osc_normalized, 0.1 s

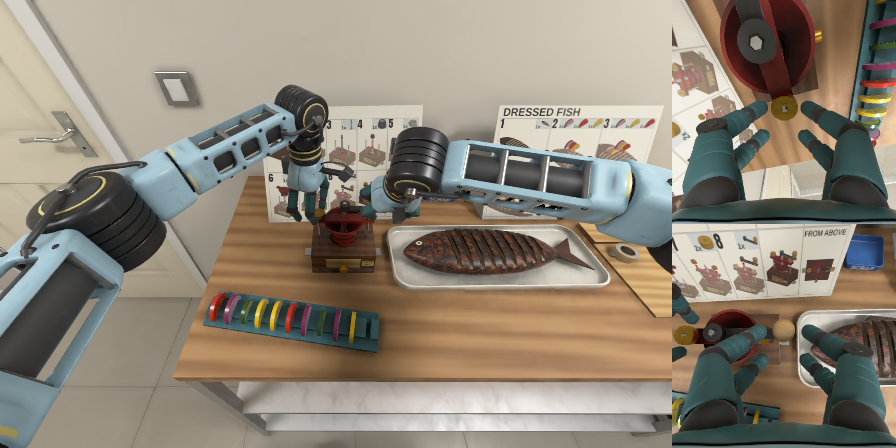R 546 -103 177, 54 0 -84, 0 -100 0, 35, tips 19 -26 131, 19 26 131, -19 26 131, -19 -26 131. L 573 56 144, 0 0 -100, -96 29 0, 33, tips 19 25 131, 19 -25 131, -19 -25 131, -19 25 131. Base. Head 0 46. Camera 135 -1 555, 69 0 -72, 0 -100 0

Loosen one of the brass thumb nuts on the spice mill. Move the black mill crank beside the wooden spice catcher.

[0.000, 0.000, 0.000, 0.000, 0.000, 0.000, 0.56, 0.000, 0.016, -0.003, 0.000, -0.019, -0.003, 0.000, -0.019, -0.003, 0.000, 0.019, -0.003, -0.003, -0.003, 0.002, 0.000, 0.000, 0.000, 0.58, 0.000, -0.019, 0.000, 0.000, 0.016, 0.000, 0.000, 0.016, 0.000, 0.000, -0.016, 0.000, 0.000, 0.000, 0.000, 0.000, 0.000]
